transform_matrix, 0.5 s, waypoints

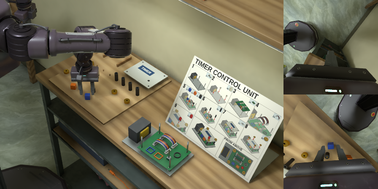R 364 -185 50, 0 0 -100, -59 81 0, 38. L 453 251 137, 0 -1 -100, 96 29 0, 0. Base. Camera -636 -1239 1307, 59 45 -66, 61 -80 0
right matrix: -0.808 -0.589 0.004 0.364 -0.589 0.808 -0.002 -0.185 -0.002 -0.004 -1.000 0.050; gripper: 0.038
left matrix: -0.288 0.958 -0.002 0.453 0.958 0.288 -0.006 0.251 -0.005 -0.004 -1.000 0.137; gripper: 0.000
base: 0.000 0.000 0.000

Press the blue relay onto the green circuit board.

right matrix: -0.808 -0.589 0.000 0.364 -0.589 0.808 0.005 -0.185 -0.002 0.004 -1.000 0.029; gripper: 0.003
left matrix: -0.288 0.958 -0.002 0.454 0.958 0.288 -0.006 0.252 -0.005 -0.004 -1.000 0.137
